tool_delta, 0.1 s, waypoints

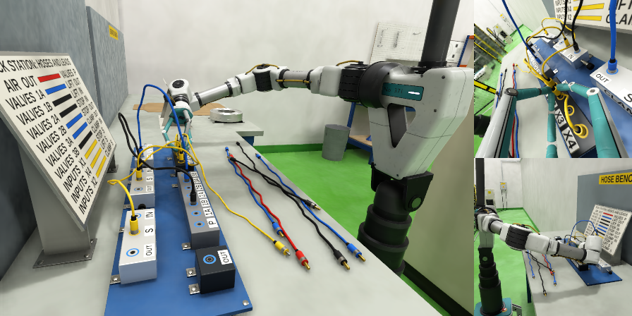R -164 275 803, 17 53 -83, -52 77 38, 7, tips 0 -8 197, 14 7 200, -6 -1 196. Base. Camera 354, 2 35 94, 100 -6 0

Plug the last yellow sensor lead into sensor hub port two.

R498506499497498501501t500516494i475488489m515496494 B500500500
